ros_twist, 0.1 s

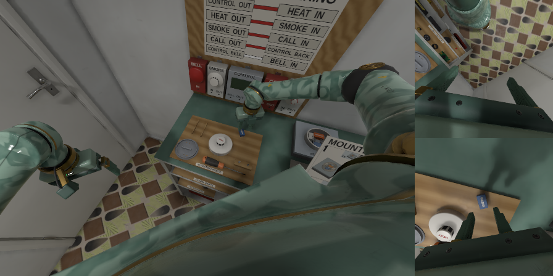R 430 -365 919, -1 0 -100, -27 -96 1, 42. L 359 231 1050, 0 0 -100, 0 100 0, 110. Base. Camera 90 -27 1512, 50 -21 -84, -38 -92 0

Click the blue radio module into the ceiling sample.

right_twist: {linear: {x: 0.018, y: -0.008, z: -0.039}, angular: {x: 0.00, y: 0.00, z: 0.00}}
right_gripper: {position: 0.042}
left_twist: {linear: {x: 0.000, y: 0.000, z: 0.000}, angular: {x: 0.00, y: 0.00, z: 0.00}}
left_gripper: {position: 0.110}
cmd_vel: {linear: {x: 0.000, y: 0.000}, angular: {z: 0.00}}
